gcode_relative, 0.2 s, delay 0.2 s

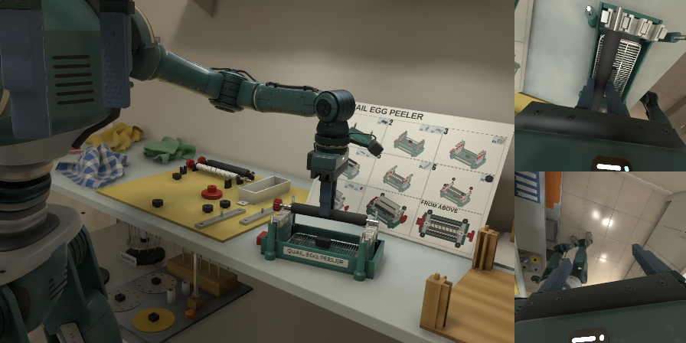R 303 -373 1243, 0 0 -100, 0 -100 0, 110. L 484 276 944, 1 -1 -100, -25 -97 1, 22. Base. Camera 481 -707 1304, -14 95 -28, 99 16 4

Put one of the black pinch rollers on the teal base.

T2 G91 G1 X0.0 Y-0.4 Z-5.8 A0.0 B0.0 C0.0 S0.0
